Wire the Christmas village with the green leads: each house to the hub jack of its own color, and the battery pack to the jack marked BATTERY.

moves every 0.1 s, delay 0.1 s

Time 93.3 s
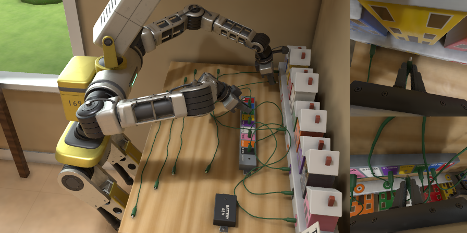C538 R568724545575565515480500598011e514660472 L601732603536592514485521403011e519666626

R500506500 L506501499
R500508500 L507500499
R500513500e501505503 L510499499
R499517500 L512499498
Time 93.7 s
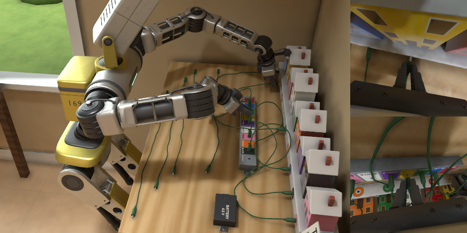C538 R568726546576564515480500598011e514661473 L604733603536592514485521403011e520667624

R499523500 L514500498
R500522500 L514501499
R499519500 L511501499
R499518500
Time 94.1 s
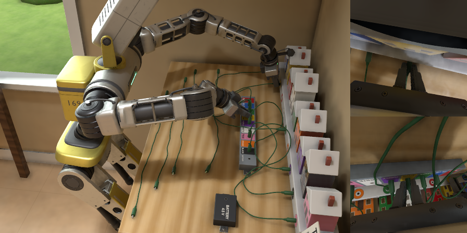C538 R568729545578561515481500598011e515664473 L606732603534593515485521403011e522668621

R499511500 L506501500
R499504500 L503501500
R500503500
hold
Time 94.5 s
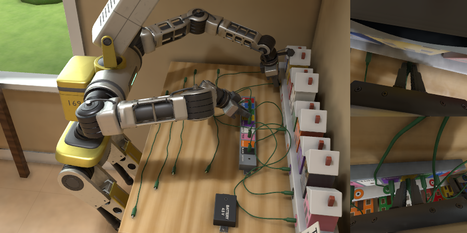C538 R568729545576563515480500598011e515663473 L606732603535592515486521403011e521668622

hold
R500501500 L501501500
R500500500500500501511 L500501500500501499511
hold
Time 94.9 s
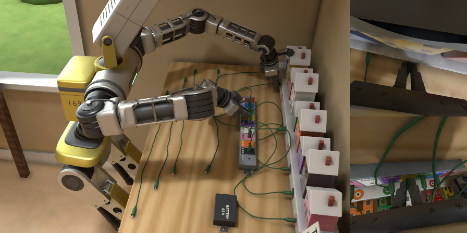C538 R568729545575564515480500598011e515663473 L606732603536592514485521403011e521667623

hold
hold
R500499500 L499499500
R498497499 L498497500
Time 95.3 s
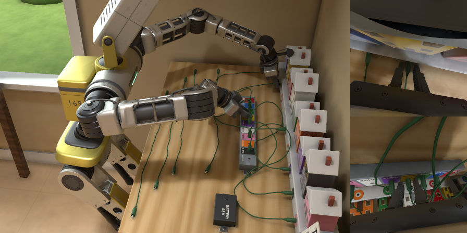C538 R568729545575564515480500598022e515663473 L606732603536592514485521403022e521667623

R494494498499500501500 L497493499500499500500
R488490497498498503500 L494487499499496500500
R484484497495496506500e495479495 L491481500499491499500
R480478494491493511500e492470494 L484477503498484498500e491484508
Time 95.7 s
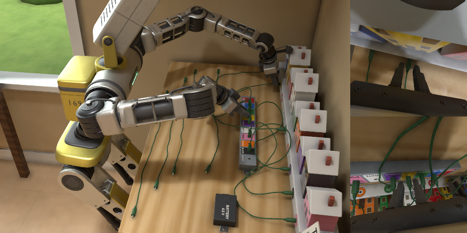C538 R563724544572568515477502597022e514658471 L603727602536592516491520402022e519665625

R478473491487491515503e490468491 L478475507498478498503
R476474485485489517500 L474476512498474498500
R477480480485488518500 L471480515497473498500
R478489473485488519500 L469486518497473498500
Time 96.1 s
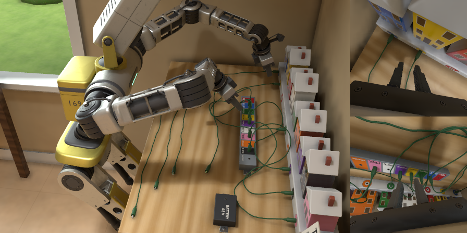C538 R552713537548587508458515590025e510646466 L591716608531592525531515406025e514658630

R479496466485488519500 L467491520497473498500
R479502460484488519500 L467497522497473498500
R479506458484487519500 L466501522497473497500
R480508456484488519500 L466504523498473497500
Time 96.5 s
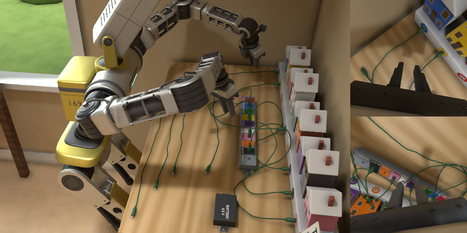C538 R544714523525597496441519578025e508646458 L579715617524592531562510422025e506659639

R480509455484488519500 L466506524498473498500
R480509456484488518500 L466507524497473498500
R480509456484488518500 L465509524497473498500
R480510456484488519500 L466510523497473498500
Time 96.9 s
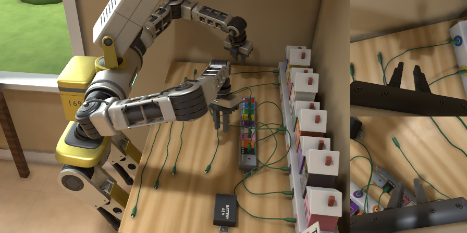C538 R535717505501597477423516562025e507648453 L564718627514592535588505452025e496663647

R481511458484488519500 L467512522497473498500
R482515461484488518500e502506499 L469515521497473498500
R484518465485489517500 L472518519498474498500
R488517473488492513500 L479517514499480499500
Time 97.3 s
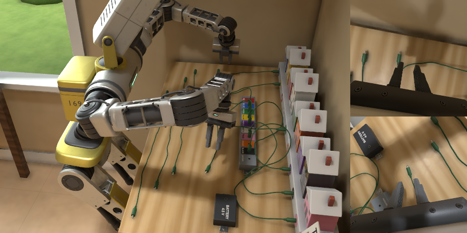C538 R527723488481587455411504545025e508651451 L551724636503594535599500489025e487668652

R493514482492494509500 L487514509499487499500
R496508492 L494507504499493499500
R499503498499499501500
L500500500
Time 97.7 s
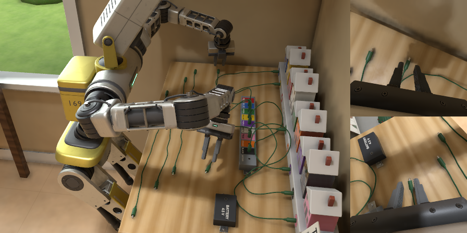C538 R525727483477582447408500540025e509654452 L548728639500594534600499502025e484670654

hold
R500501500 L500501500
R500506501 L500506499
R500512501 L500512499
R500519501 L500519499
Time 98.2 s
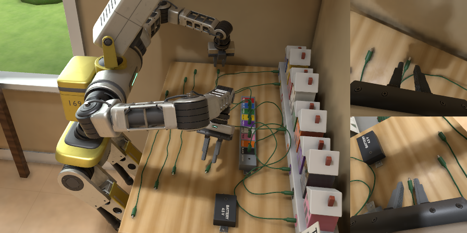C538 R525730483477582448408500540025e510656452 L548730639500594534600500502025e485671653

R501522501500501500500 L500522500
R501518501 L500518500
R501511500 L500511500
R500505500 L500505500
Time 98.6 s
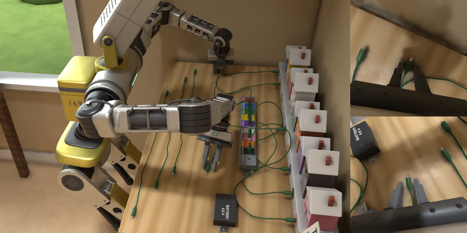C538 R525737484476582448409500541025e511660454 L548738639500594534600499502025e486671653

R499502500500500500475 L500502500500500500475
hold
hold
R500501500
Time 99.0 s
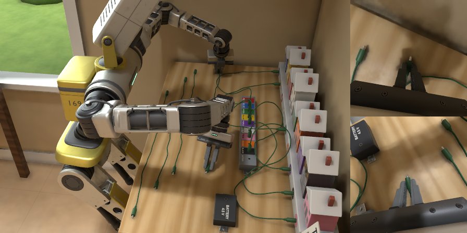C538 R525737484476582448409500541011e511660454 L548738638500594534600500502011e486671653

L501501500
R500498500 L501498500
R499494500 L500494500
R495485501503501498500 L496487501500504500500
R491478502506502495500 L492481501500509500500
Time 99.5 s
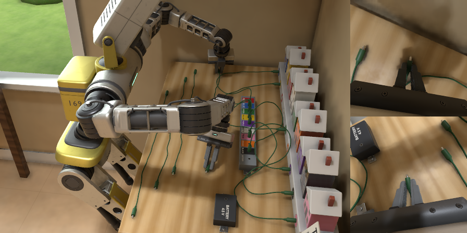C538 R525736484476582448409500541011e510658452 L548736638500594534600500501011e484672654

R487472506511504491500 L488476500500515500500
R487468510514506488500 L486473499500520500500
R495468518516507487500 L491473496500523500500
R507473527517507487500 L499475492500524501500
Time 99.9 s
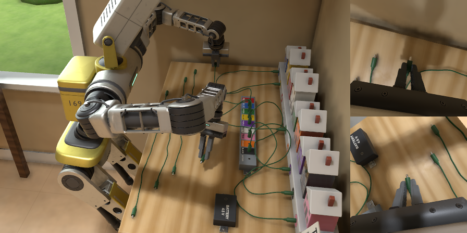C538 R520722489489594467413507549011e503649442 L542724638510594532596499473011e475675657

R519482536517507486500e495490499 L510479489501524501500
R526489542517506486500e501494508 L519483485500524500500
R530494547517506486500 L528487482500524500500
R531498550517507486500 L533491481500524500500
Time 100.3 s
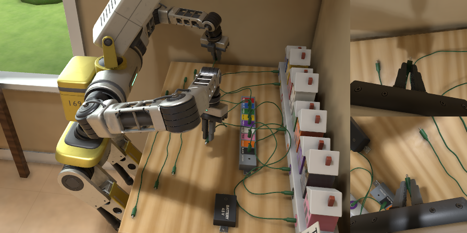C538 R530716505507599491420511559011e503647444 L549717632520594527581500441011e478672656

R529500551517507485500 L535493479500524500500
R526500553517506485500 L535492478500524499500e523486491
R523499555517506485500 L534490477500524499500e522484490
R521499556517507485500 L534489476500524500500
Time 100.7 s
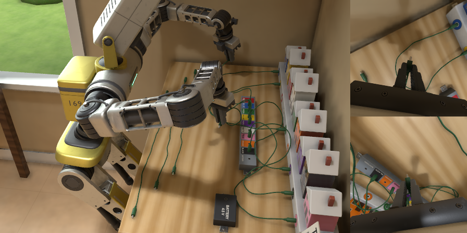C538 R542715528529595512429512569011e508649453 L564713622529594519555500416011e488666652

R519499556518507486500 L533488475500524500500
R518499557518506486500 L532488474500524500500
R517500557517506485500 L532489475500524499500
R518502555517507485500 L533492476500524499500
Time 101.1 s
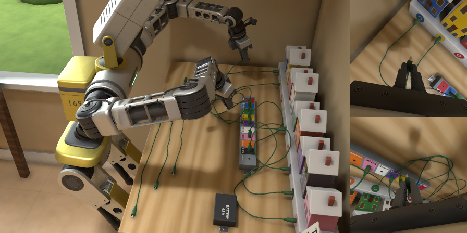C538 R550714551550581531439508578011e512653465 L578708611533594508522500403011e498661645

R521506551517507485500 L533498478500524500500
R522510545516506486500e506527532 L533502481500523500500
R519512532513504489500e504525524 L526504486500518499500
R515512519509503492500 L518504491500512499500
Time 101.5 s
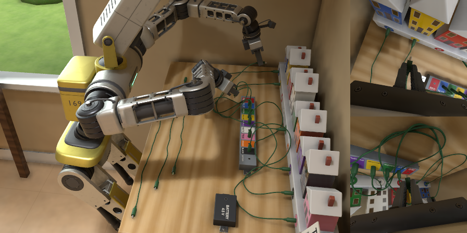C538 R559717569565564541446502584011e515662478 L590708603534594497493500400011e508660637

R509508508 L509503496500506500500
R503504502501501498500 L503501499500502500500
L500500500
R500500500500500500500
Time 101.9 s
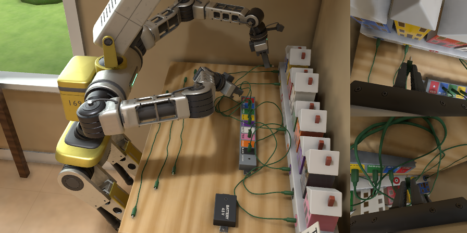C538 R562720572570558542448500585011e515666480 L593709601534594495485500401011e509660636

hold
hold
R505500500
R511501502
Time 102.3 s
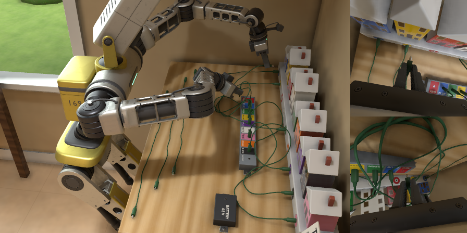C538 R562720572570558543448500585011e515666480 L593709601534594495485500401011e509660636

R517504504
R521506505
R519509504
R514511503
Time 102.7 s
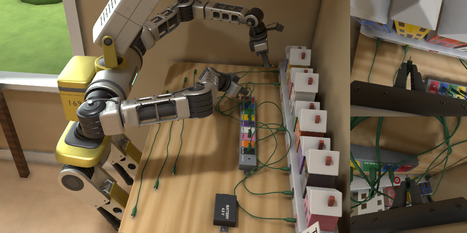C538 R570722573570558542448500585011e515669483 L593709601534594495485500401011e509660636

R507510501
R502508501
R500507500
R500509500
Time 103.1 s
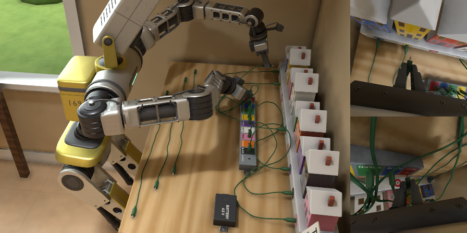C538 R572725574570558542448500585011e515672484 L593709601534594495485500401011e509660636

R500512500e500506503
R500517500e500508503
R500520500e500509504
R500522500
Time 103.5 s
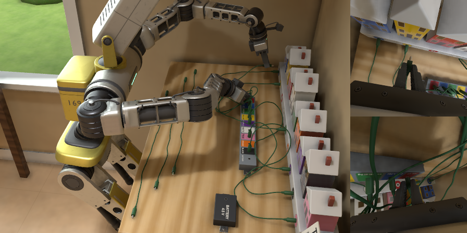C538 R572728574571556543448500585011e515674485 L593709601534594495485500401011e509661636

R500521500
R500520500
R500513500
R500506500
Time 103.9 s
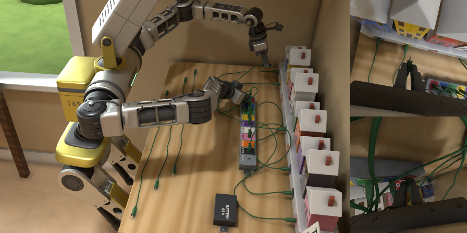C538 R572728574572554544448500585011e515675484 L592709601534594495485500401011e509661636

R500505500
hold
hold
hold
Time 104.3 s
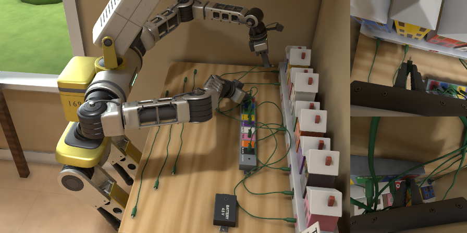C538 R572728574570557543448500585011e515674485 L593709601534594495485500401011e509661636

R500502500
R500500500499500501511
R500499500
hold
hold
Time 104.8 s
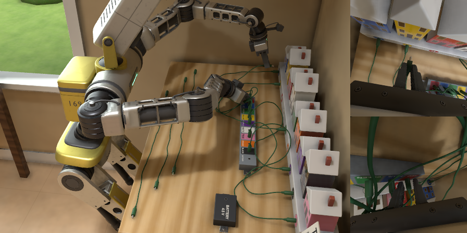C538 R572728574570557543448500585022e515673485 L593709602534594495485500401011e509661636

R501499498 L500500499
R498498497 L500500492
R495495495 L501500483e505495494
R489490493497498503500 L502502472e509493489
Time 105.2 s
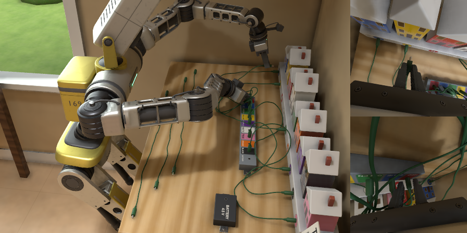C538 R572728573570557542448500585022e515672484 L593709599534594495485500401011e510660635

R484484490493497505500 L502505466
R478476483487494508500 L504512466
R474471476482492512503 L507517471
R473474466478490514500 L508518481
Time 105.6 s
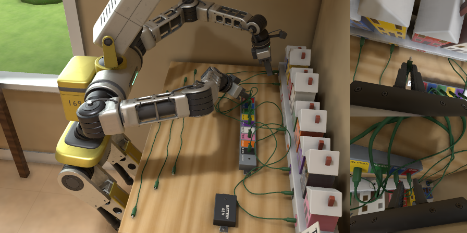C538 R564719567562569538442507582023e514658479 L594712586534594495485500401011e516659628

R471481459477489515500 L506515489
R472491451477489515500 L504509495
R473498445477489515500
R474503441477489515500 L500501500
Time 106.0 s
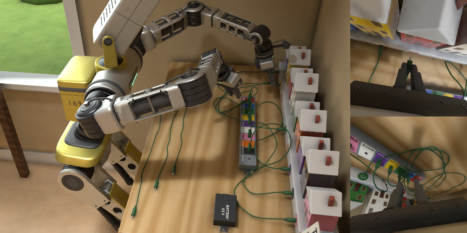C538 R552713549540589520428517568025e511648469 L596718581534594495485500401011e518661625

R474504439477490515500
R475505439477490515500
R475505439477490515500e494492483
R475505439476490515500
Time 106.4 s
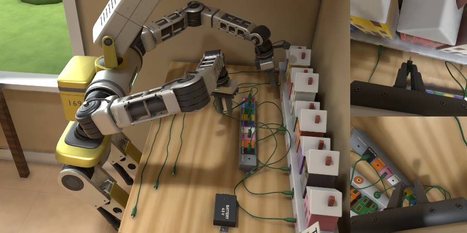C538 R541714524518598494415519550025e508645460 L596718581534594495485500401011e518661625

R475505439476490515500
R475505439477489515500
R475507440477489514500
R476512443477490514500
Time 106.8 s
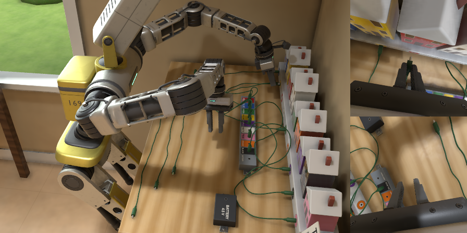C538 R529716499501593464405512530025e506644453 L596718581534594495485500401011e518661625

R479517448478491514500
R484518461482493511500e503506502
R490516475488495507500
R496509489493497503500
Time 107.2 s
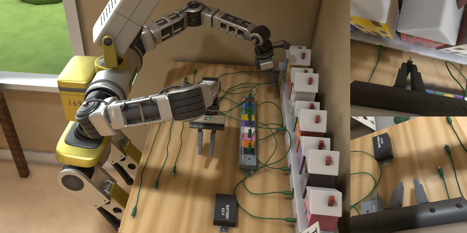C538 R520723480491578438401501516025e507647453 L596718581534594495485500401011e518661625

R499504496
hold
hold
L500506499
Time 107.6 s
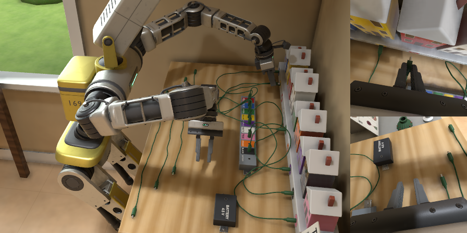C538 R520724479491576436401500515025e507647453 L596718581534594495485500401011e518661625

L500513497
L500522495
L501528494
L503527494
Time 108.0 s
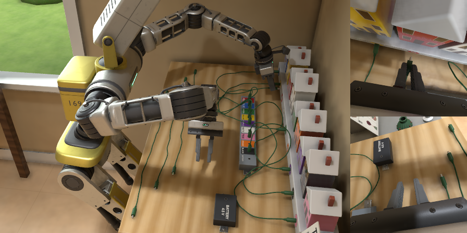C538 R520724479491576436401500515025e507647453 L596726580534594495485500401011e520664624

L504521495
L505512497
L505506498
L506501499
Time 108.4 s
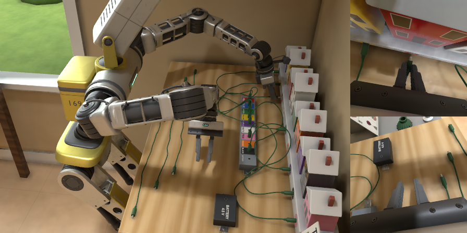C538 R520724479491576436401500515025e507647453 L598732578534594495485500401011e522667622

L507500499
L510500499
L511500498
R500500500 L513500499
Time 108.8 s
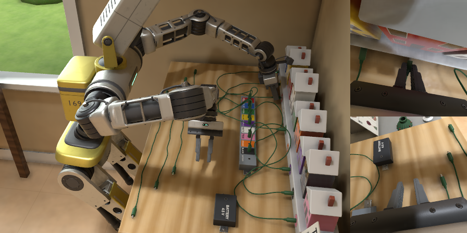C538 R520724479491576436401500515025e507647453 L601732578533594495485500401011e523668619

L514500499
L511500499
hold
L506500500
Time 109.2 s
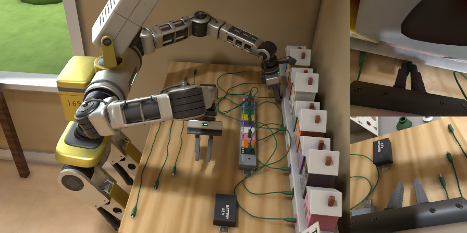C538 R520724479491576436401500515025e507647453 L602732577531595495485500401011e524668617

L503500500
hold
hold
L502499500
L500499500500500498511
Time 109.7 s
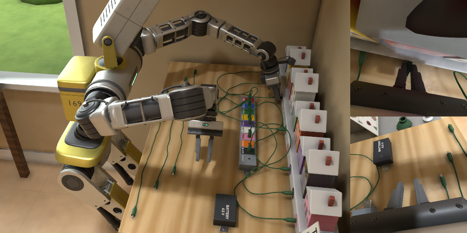C538 R520724479491576436401500515025e507647453 L602732577533594495485500401011e524668618

hold
hold
L500500500
hold
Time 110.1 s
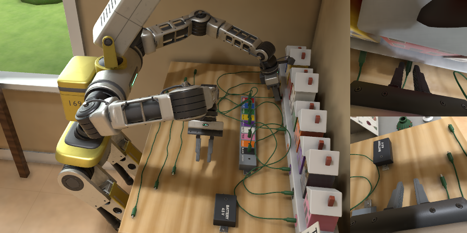C538 R520724479491576436401500515025e507647453 L602732577534594495485500401022e523668619

L499497500
L497492500
L495484501500497500500e496489504
L492475502500492499500e495484505
L489462502501486499500e493477504
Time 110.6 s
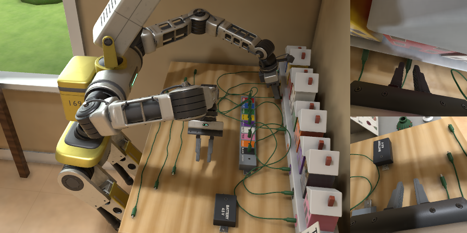C538 R520724479491576436401500515025e507647453 L600727578535594496488500401022e522664621

L487452503502480498503
L484448505502477497500
L481452511502476497500
L476463521502475498500
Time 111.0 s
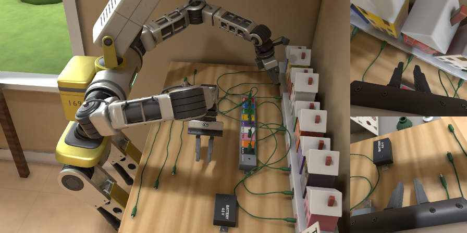C538 R520724479491576436401500515025e507647453 L594707580538592509517502402025e518653622

L471475530502475498500
L466487539502476498500
L462495545503476498500
L461501548502475498500
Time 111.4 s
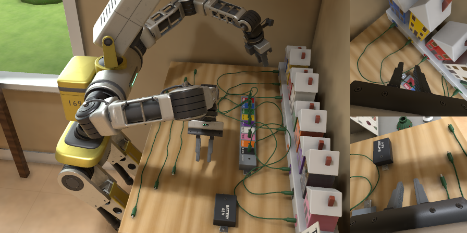C538 R520724479491576436401500515025e507647453 L579698596534590527555504417025e509650632

L461505548502475497500e471506528
L461512546502476497500
L462519542502476498500
L464529539502475498500
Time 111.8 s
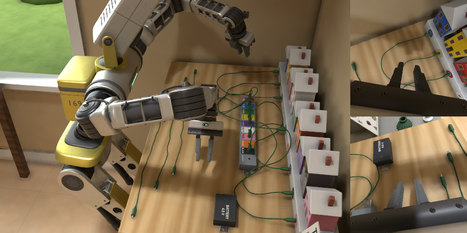C538 R520724479491576436401500515025e507647453 L565701614528588539578502438025e497655644

L465536536503475498500
L466540533503476498500
L469540530502477498500
L476533523501482498500
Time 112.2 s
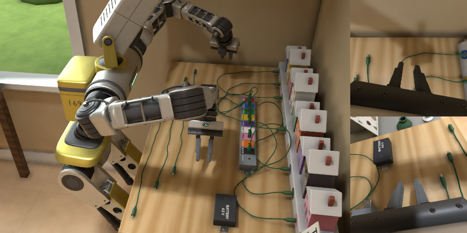C538 R520724479491576436401500515025e507647453 L551716629515586549595501469025e489665651

L483523516501488499500
L491511508501494500500
hold
L500500500500500500500
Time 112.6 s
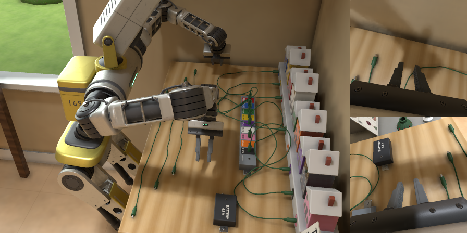C538 R520724479491576436401500515025e507647453 L545724635508585552599500485025e486668653

hold
B499500500
B490500500
B475500500
R498499500500500500500 B460500500
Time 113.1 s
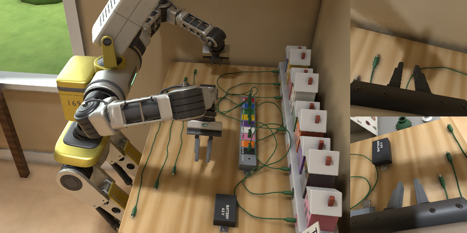C538 R516724479490576436401500515025e503647454 L541725636508585552599500485025e481668653

B453500501
B455500501
B466500500
B483500500
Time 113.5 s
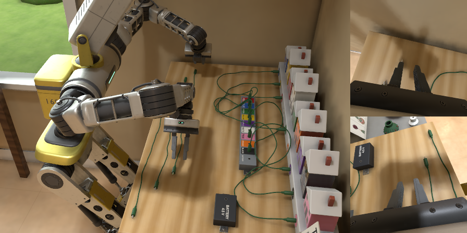C538 R497724482491576436401500514025e485647457 L522724639509585552599500485025e463668656

R502501500
hold
hold
hold
